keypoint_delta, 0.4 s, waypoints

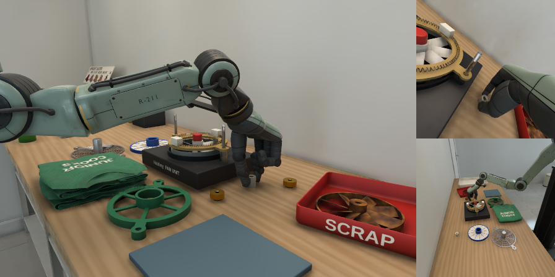R 94 246 629, 0 100 0, 76 0 64, 6, tips 20 38 149, 21 74 151, 8 52 90, -14 49 80. Base. Camera 269, 0 24 97, 100 2 0

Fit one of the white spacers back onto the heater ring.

R500492500505500504496500496t501506498i501493498m500500494r500500495 B500500500
